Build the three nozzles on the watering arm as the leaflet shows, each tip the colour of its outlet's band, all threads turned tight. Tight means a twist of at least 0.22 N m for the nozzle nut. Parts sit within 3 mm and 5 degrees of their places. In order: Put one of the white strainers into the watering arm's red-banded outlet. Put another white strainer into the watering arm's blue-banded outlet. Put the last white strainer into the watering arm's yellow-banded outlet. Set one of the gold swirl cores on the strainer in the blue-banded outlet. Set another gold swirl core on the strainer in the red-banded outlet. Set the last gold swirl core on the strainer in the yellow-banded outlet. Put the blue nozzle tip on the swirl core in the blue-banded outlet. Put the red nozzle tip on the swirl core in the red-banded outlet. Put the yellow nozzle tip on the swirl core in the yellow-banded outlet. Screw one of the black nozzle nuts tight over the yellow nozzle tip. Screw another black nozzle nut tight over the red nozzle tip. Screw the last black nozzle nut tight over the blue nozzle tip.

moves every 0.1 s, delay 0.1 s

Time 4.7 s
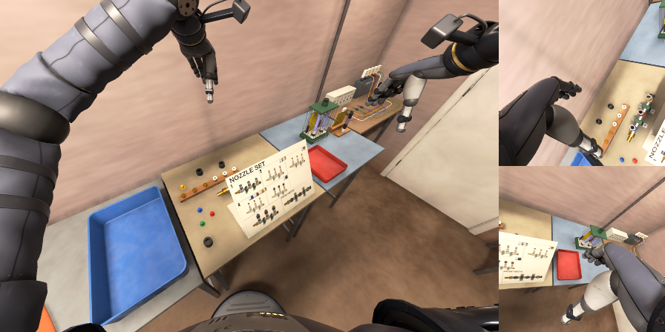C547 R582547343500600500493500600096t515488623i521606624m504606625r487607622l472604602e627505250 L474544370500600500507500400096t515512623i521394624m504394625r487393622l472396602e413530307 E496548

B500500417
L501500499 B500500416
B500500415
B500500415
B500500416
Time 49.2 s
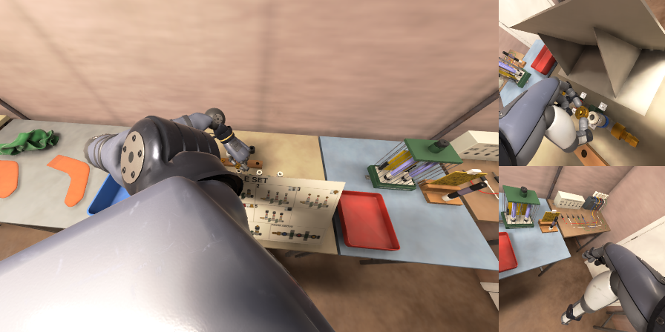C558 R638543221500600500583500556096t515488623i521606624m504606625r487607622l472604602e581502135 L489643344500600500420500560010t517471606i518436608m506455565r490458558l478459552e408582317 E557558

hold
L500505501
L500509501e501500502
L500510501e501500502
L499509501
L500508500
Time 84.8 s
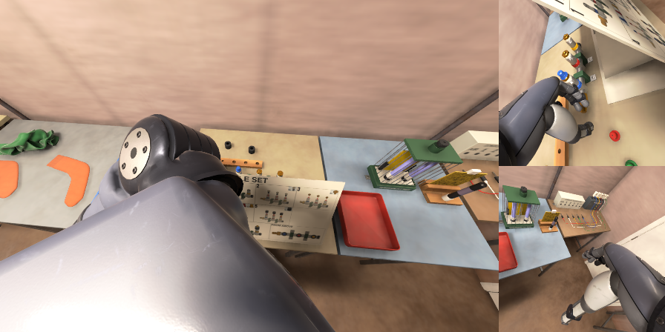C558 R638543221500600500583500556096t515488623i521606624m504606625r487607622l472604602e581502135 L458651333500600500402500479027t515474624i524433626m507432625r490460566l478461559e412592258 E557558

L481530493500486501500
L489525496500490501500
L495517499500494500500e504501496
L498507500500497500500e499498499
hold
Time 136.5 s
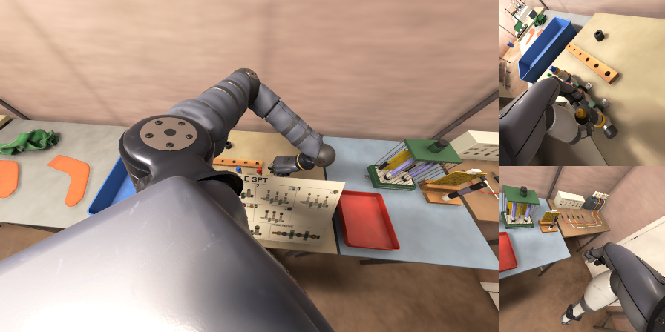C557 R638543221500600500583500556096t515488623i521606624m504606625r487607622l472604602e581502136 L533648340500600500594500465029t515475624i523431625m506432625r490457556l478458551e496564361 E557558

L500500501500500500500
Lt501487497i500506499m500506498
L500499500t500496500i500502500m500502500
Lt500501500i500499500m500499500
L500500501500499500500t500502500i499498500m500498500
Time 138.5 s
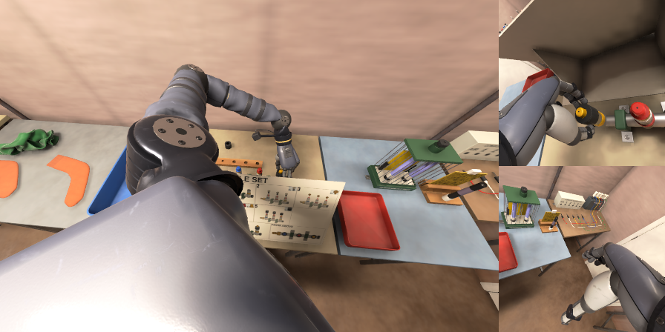C558 R638543221500600500583500556096t515488623i521606624m504606625r487607622l472604602e581502135 L534648340499600500456499590037t515480625i523427626m506428626r490459565l478460558e459563363 E557558

L500500499500460499500
L500500499500469499500e485487498
L500500499500473500500
L500499499500477500500
L500500498500486500500
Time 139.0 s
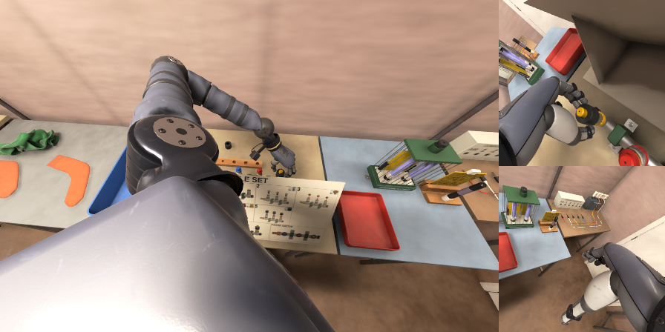C558 R638543221500600500583500556096t515488623i521606624m504606625r487607622l472604602e581502135 L533648340500600500410500544037t515480625i523427626m506428626r490460566l479460559e447557362 E557558

hold
hold
hold
Lt500494500i500506500m500506500
L500500500500501500500
Lt500497500i500506500
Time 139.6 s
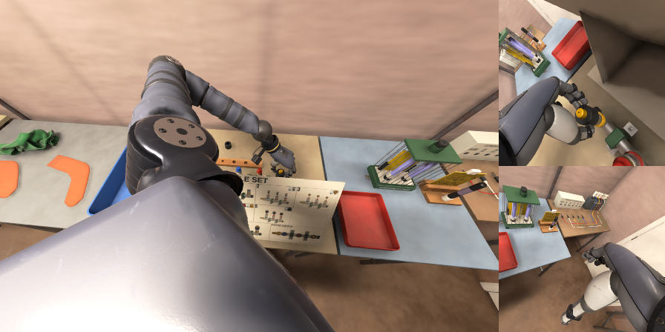C558 R638543221500600500583500556096t515488623i521606624m504606625r487607622l472604602e581502135 L533648340500600500407500536032t515478625i523430626m506431626r490460566l479460559e446557361 E557558

L499500500500503500500t501494498i500501499m500502498
L499500500500512500500t501487497i500504498m500505497r500499498l500500498
L499500500500521500500t501481495i499507497m500508496r500500497
L500500500500526500500t501483496i499509498m500509497r500500497l501500497
L500500499500530500500r500500497
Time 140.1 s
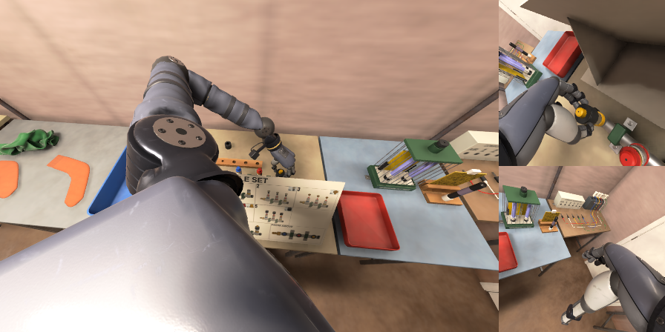C558 R638543221500600500583500556096t515488623i521606624m504606625r487607622l472604602e581502135 L533648340500600500417500555029t515475624i524430625m506431625r490460564l479460557e447557362 E557558

L500499499500539500500r500500497l501499498
L500499499500548500500r500500497l500500498
L500500499500552500500
L500499499500553500500r500499497l500500498e541511503
L499499499500553500500
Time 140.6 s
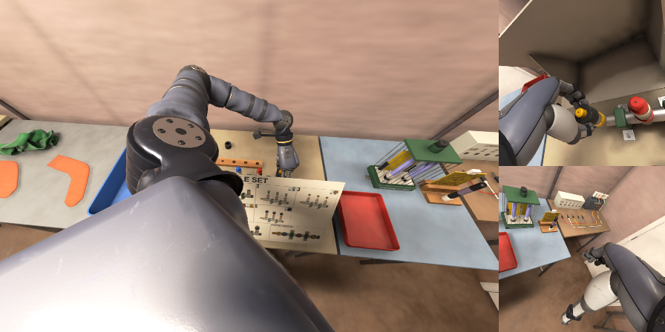C558 R638543221500600500583500556096t515488623i521606624m504606625r487607622l472604602e581502135 L533648340500600500483500598029t515475624i524431625m506432625r490460560l479460554e461564363 E557558

L499500500500553501500e544505500
L499500500501553501500r499499498l500499498
L499499500501552500500
L499499500500552500500e534499496
L499500500500553501500r500498499l500499499
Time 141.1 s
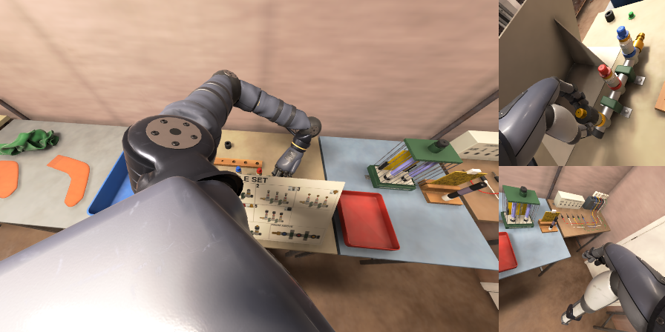C558 R638543221500600500583500556096t515488623i521606624m504606625r487607622l472604602e581502135 L533648340501600500572500569029t515475624i524431625m506432625r490458556l478459551e482567363 E557558

L499500501501553501500
L499499501501552500500
L499499501500552500500e516492498
L500499501500547500500
L500499501500528500500
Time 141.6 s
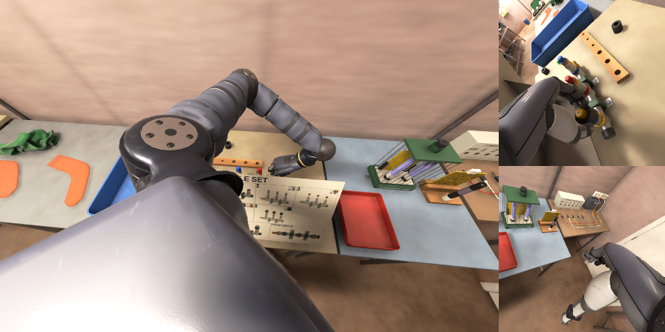C557 R638543221500600500583500556096t515488623i521606624m504606625r487607622l472604602e581502136 L533648340500600500596500471029t515475624i524431625m506432625r490457556l478458551e496564362 E557558

hold
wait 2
Lt501492498i500504499m500504499
Lt500501500i500499500m500499500
Lt500502500i500498500m500498500
L500499501500495500500t500502500i500497500m500497500
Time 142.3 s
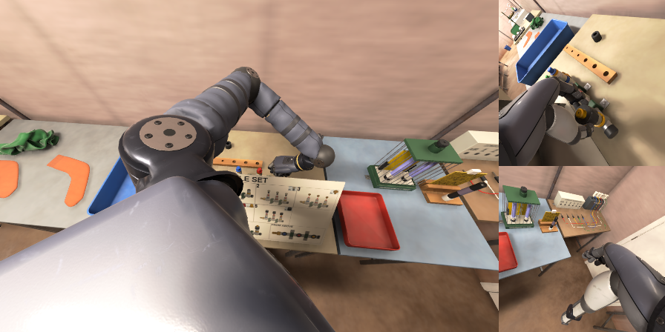C558 R638543221500600500583500556096t515488623i521606624m504606625r487607622l472604602e581502135 L533648340500600500593500463031t515477624i524431625m506431626r490457556l478458551e496564361 E557558

L500499500500477500500t500502500i500497500m500497500
L500500499500458500500i500499500
L500501500500449500500r500502502l500501502
L499501500500447500500r500501504l500501503e483503503
L499500500500448500500t501500500i500499500r500503504l501502506
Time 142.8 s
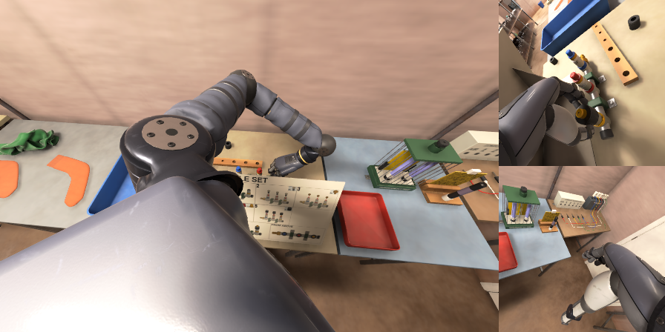C558 R638543221500600500583500556096t515488623i521606624m504606625r487607622l472604602e581502135 L533648340500600500597500524037t514480625i524428625m506427626r490458557l478459552e491566362 E557558

L500499500500448499500r500501506l500501504
L499500500500448499500r500500504
L499500500499448500500r500500504l500500502e465496505
L500500500499448499500
L500500500500448499500r500500502l501500502
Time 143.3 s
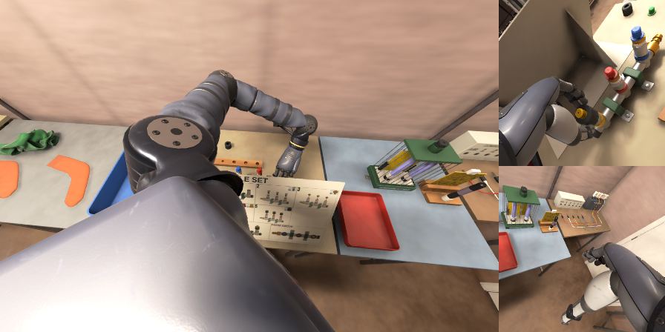C558 R638543221500600500583500556096t515488623i521606624m504606625r487607622l472604602e581502135 L533648340499600500543500590038t515480625i524427625m506427626r490459564l478460557e478566364 E557558

L499500500500448500500
L499500499500448500500r500500501
L499500499501448499500l500501501
L499500499501450499500e465483496
L500499499500459499500
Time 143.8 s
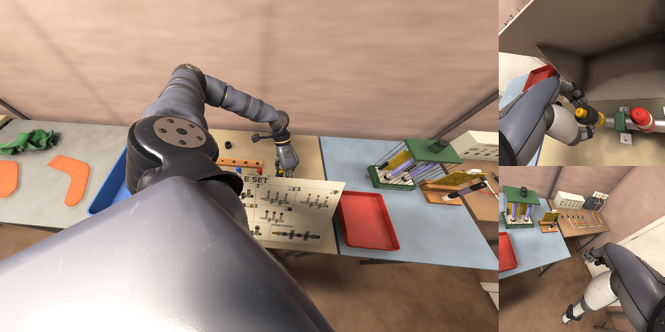C558 R638543221500600500583500556096t515488623i521606624m504606625r487607622l472604602e581502135 L533648340499600501441499581038t515480625i524427625m506427626r490460566l478461559e452560362 E557558

L500499499500468499500
L500501499500473499500
L500500499500476499500
L500499499500485500500
L500499499
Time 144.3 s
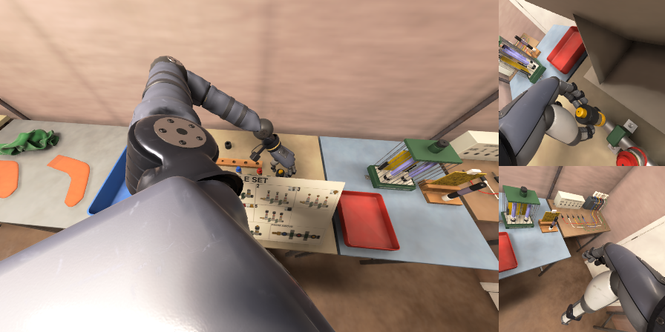C558 R638543221500600500583500556096t515488623i521606624m504606625r487607622l472604602e581502135 L533648340500600500409500541038t515480625i524427625m506427626r490460566l478461559e446557361 E557558

L500500500500499500500
hold
L500500500t500495500i500504500m500505500
Li500505500m500506500
L500501499t500495500i500505500m500506500
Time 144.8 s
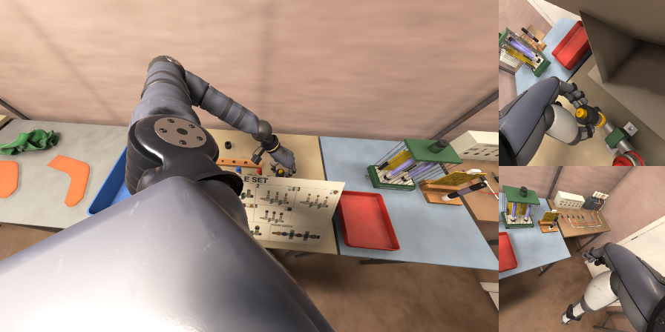C558 R638543221500600500583500556096t515488623i521606624m504606625r487607622l472604602e581502135 L533648340500600500407500536033t515478625i524429625m506430626r490460566l478461559e446557361 E557558

L500501499500501500500t500498499i499500500m500501499
L500501500500503500500t500492498i499502499m500504498r500500499l501500499
L500501500500511500500t501485496i499505498m500506497r500500497l501500497
L500500500500521500500t501481495i500508498m500509497
L500500500500526500500r500500497l501500497
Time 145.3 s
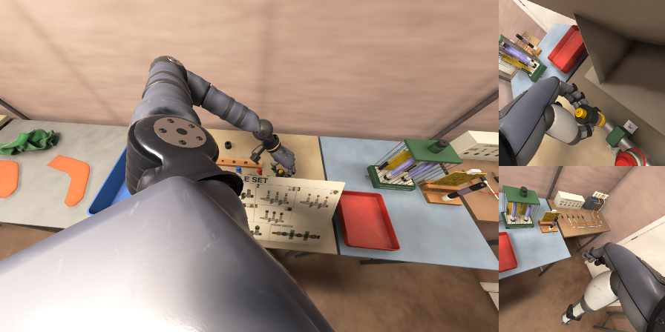C558 R638543221500600500583500556096t515488623i521606624m504606625r487607622l472604602e581502135 L533648340500600500412500547030t515476624i523431625m506432625r490460564l479461557e447557361 E557558

L500500499500528500500t501483496r500500497
L500500499500537500500r500500497l501499498
L500500499500547500500r500500497l500500498
L500500499500552500500
L500500499500553500500r500499497l500500498
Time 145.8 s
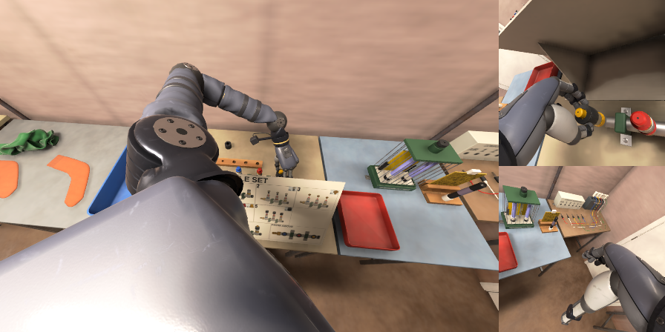C558 R638543221500600500583500556096t515488623i521606624m504606625r487607622l472604602e581502135 L534648340500600500462500592029t515476624i524431625m506432625r490460560l479461554e456562363 E557558

L500500499500553501500
L500500500500553501500
L499500500501553500500r499499499l500499499e542504498
L499500500501553500500
L499500500501553501500e536496497
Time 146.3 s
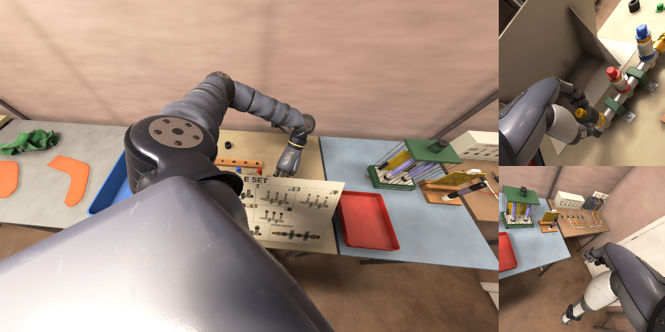C558 R638544221500600500583500556096t515488623i521606624m504606625r487607622l472604602e581502135 L533648340501600500555500583029t515476624i524431625m507432625r490459557l479460552e478568363 E557558

L499500500501553501500r500499499l500499499
L499500501501552500500
L500500501500552500500e521493497
L500500501500552500500
L500500501500549500500
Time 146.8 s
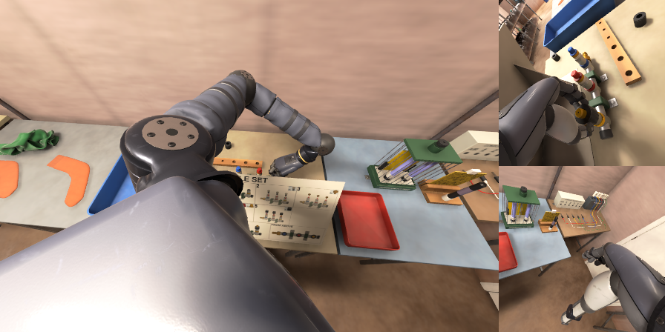C557 R638543221500600500583500556096t515488623i521606624m504606625r487607622l472604602e581502136 L533648340500600500600500500029t515475624i524431625m506432625r490458556l478459551e493566362 E557558

L500500501500530500500
L500500501501511500500
hold
L500500501500499500500
Lt501487497i499505499m500506498
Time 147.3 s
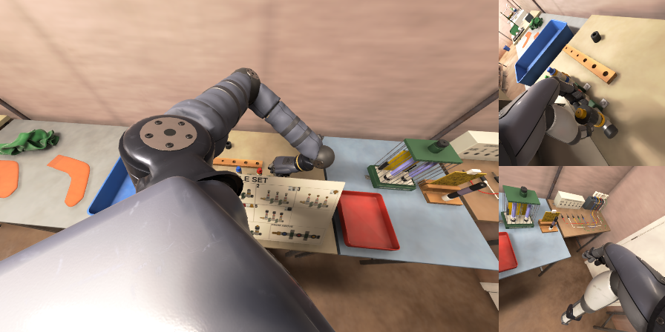C558 R638543221500600500583500556096t515488623i521606624m504606625r487607622l472604602e581502135 L533648340500600500593500463029t515476624i524431625m506432625r490458556l478459551e496564361 E557558

Lt500496499i500502499m500502499
Lt500501500i500499500m500499500
L500499501500498500500t500502500i500498500m500498500
L500499500500495500500t500502500i500497500m500497500
L500500500500477500500m500498500
L500501500500458500500i500499500
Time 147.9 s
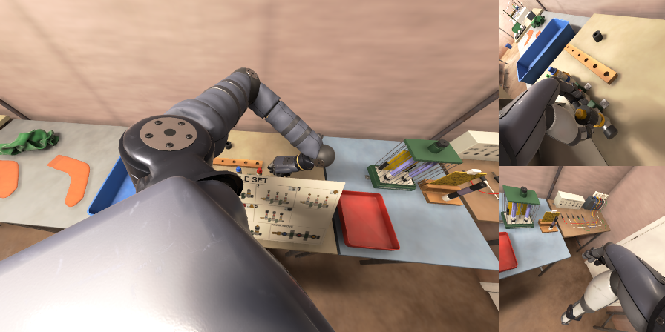C558 R638543221500600500583500556096t515488623i521606624m504606625r487607622l472604602e581502135 L533648340500600500594500466034t514478624i524429625m506429625r490458556l478459551e496564361 E557558

L500500500500449500500m500499500r500502503l501502502e488505502
L500500500500448500500r500502506l501502505
L500500500499448499500l500501505
L499500500499448499500i500499501l500501503
L499499500500448500500r500500502l500500502e468498505
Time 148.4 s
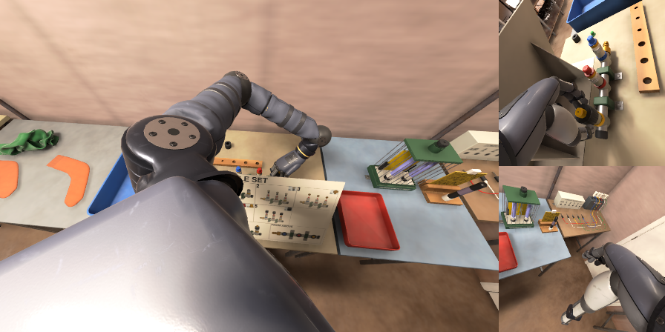C558 R638543221500600500583500556096t515488623i521606624m504606625r487607622l472604602e581502135 L533648340500600500586500552036t514479624i524428625m506427625r490460561l479461555e488567362 E557558

L499500500500448500500r500500502l500500503
L500500500500448499500i499500500r500500502l500500502
L499500500500448499500r500500502l501500502e459492502
L499500500500448499500r500500502
L499500499500448499500
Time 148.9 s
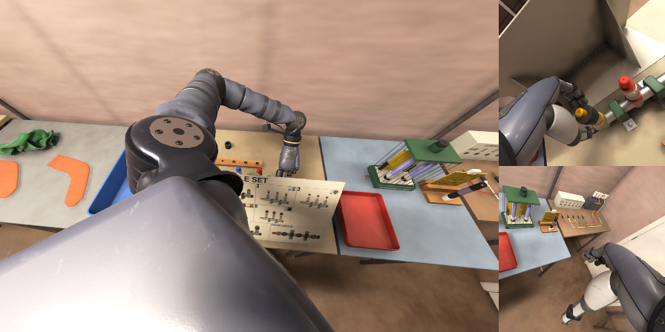C558 R638543221500600500583500556096t515488623i521606624m504606625r487607622l472604602e581502135 L533648340500600500505500600037t514479624i524427626m506427625r490460564l478461559e469565364 E557558

L499500499500448499500
L500500499500450499500
L500500499500459499500
L499500498500468499500
L500500499500473500500
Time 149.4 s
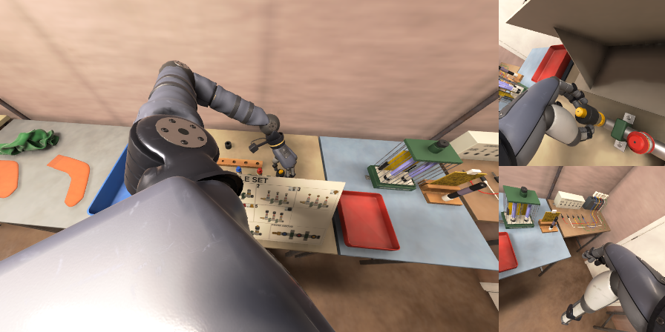C558 R638543221500600500583500556096t515488623i521606624m504606625r487607622l472604602e581502135 L534648340499600500424499565037t514479624i523427626m506427625r490460566l479461559e450560362 E557558

L500500499500476500500
L500499499500485499500
hold
hold
hold
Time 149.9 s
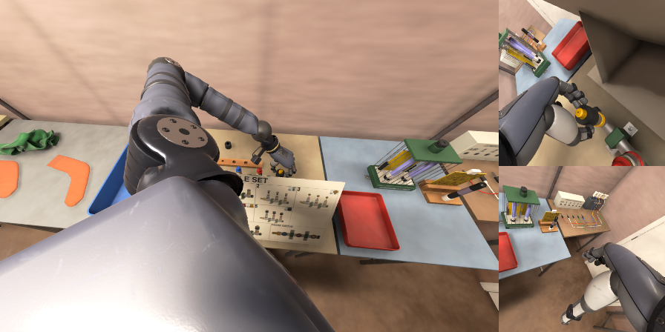C558 R638543221500600500583500556096t515488623i521606624m504606625r487607622l472604602e581502135 L533648340500600500407500536037t514479624i523427626m507427625r490460566l479461559e445558361 E557558

Lt501496500i500505500m500504500
L501501500i500506500m500505500
Lt500496500i500506500m500505500
L500500500500503500500i500502499m500501499
L499501500500512501500t501489498i500504499m500503499r500500498l500500498e507498503
L500501500500521501500t501483496i499507498m500506498r500500497
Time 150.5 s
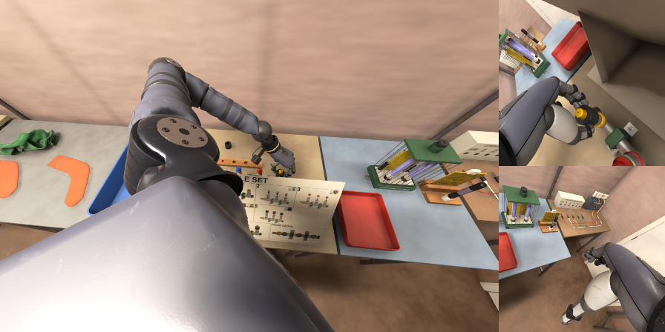C558 R638543221500600500583500556096t515488623i521606624m504606625r487607622l472604602e581502135 L534648340500600500408500538031t515478625i524431626m506431625r490460566l479461559e446558361 E557558

L500500500500526500500t501483496i499508498m499507498r500500497l501500497
L500500500500532500500t501483495i499510497m499509497r500500497
L500500500500539500500t501483496i499510498r500500497l501500498
L500500499500544500500r500500497l500500498
L500500499500546500500m501508498r500500497l500500498
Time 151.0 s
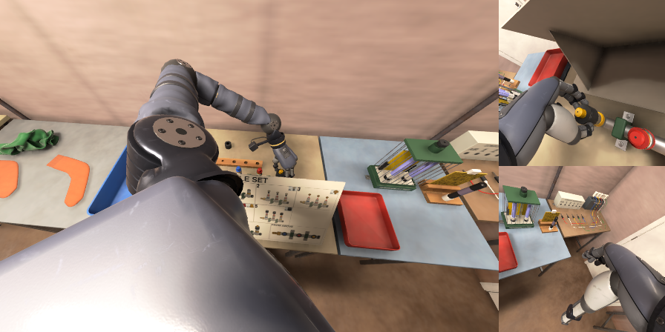C558 R638543221500600500583500556096t515488623i521606624m504606625r487607622l472604602e581502135 L533648340500600501439499579029t516475624i524431625m505432625r490460561l479461556e454560363 E557558

L500500499500546500500e537509503
L500500500500546500500t496483495m501506498r500499497l500499498
L499500500500546501500
L499500500500546501500t491483495l500499498e537505499
L499499500500534501500
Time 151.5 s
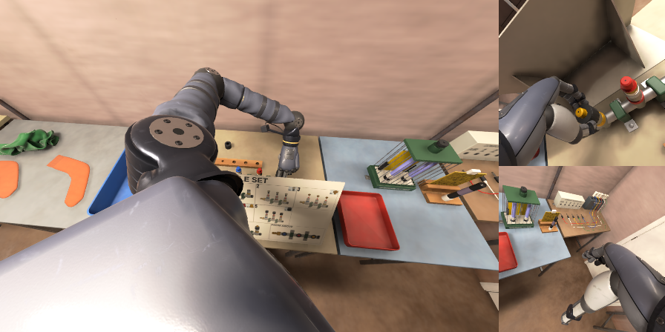C558 R638544221500600500583500556096t515488623i521606624m504606625r487607622l472604602e581502135 L534648340500600500519500598028t522475624i523431626m506434625r490459557l479460553e472566364 E557558

L500499500500516500500t489484495r499499499l500499499
Lt487484496
hold
Lt490485496r500499500
L501500500500495500500t494493498i500504499m500503499
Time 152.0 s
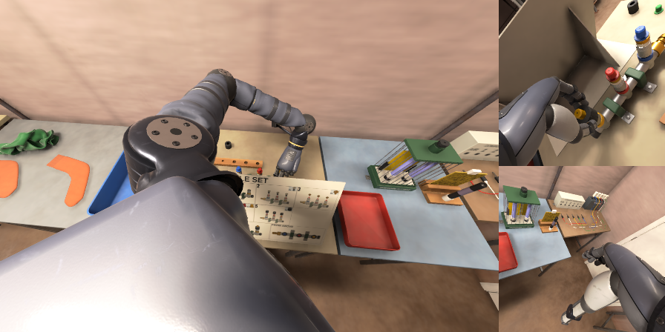C558 R638543221500600500583500556096t515488623i521606624m504606625r487607622l472604602e581502135 L533648340500600500547500588027t522474624i523432626m506432625r490458556l478459551e479566364 E557558

L501501500500484500500t500500499i500499500m500499500r500501500
L501501500500477500500t500502500i500498500m500499500r500501500
L501501500500475500500t500503500i500497500m500498500
L500502500500474500500t500503500i500497500m500497500
L500502500500474500500e480493501
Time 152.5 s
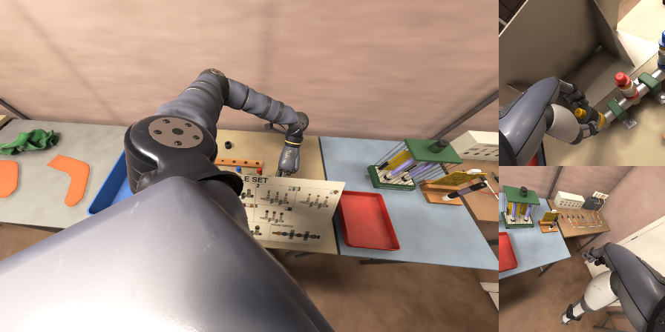C558 R638543221500600500583500556096t515488623i521606624m504606625r487607622l472604602e581502135 L534648340500600500515500599033t523477624i524429626m506430625r490459556l478459551e470566364 E557558

L499501500500475500500t498501500i500498500r500500502l500501501
L499501500500475499500t495500500r500499504l501503503
L499501500500481499500t494500501r500501505l501502505
L500500500500491500500m501499500r500501503
Lt497500500i500501500r500500502l500500502
